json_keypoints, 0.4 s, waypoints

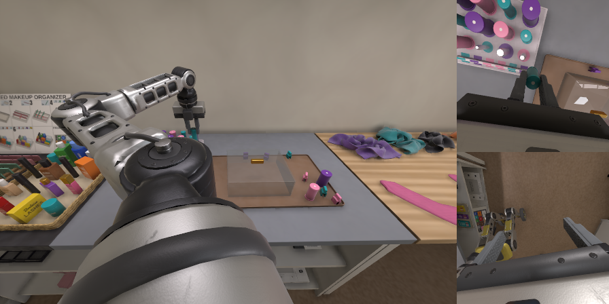R 281 -412 1223, 0 0 -100, 0 -100 0, 110. L 114 671 974, 4 13 -99, 95 -31 0, 24. Base. Head 71 36. Camera 68 83 1273, 26 77 -58, 95 -32 0
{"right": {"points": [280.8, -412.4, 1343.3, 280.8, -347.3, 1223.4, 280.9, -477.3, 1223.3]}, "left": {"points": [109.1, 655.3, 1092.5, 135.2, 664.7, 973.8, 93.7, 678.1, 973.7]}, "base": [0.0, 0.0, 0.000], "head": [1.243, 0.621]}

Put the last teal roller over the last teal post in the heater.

{"right": {"points": [280.8, -412.3, 1343.3, 280.8, -347.3, 1223.4, 280.9, -477.3, 1223.3]}, "left": {"points": [-14.3, 717.8, 1084.7, 0.2, 731.2, 966.0, -18.8, 737.3, 966.0]}, "base": [0.1, 0.0, 0.000]}
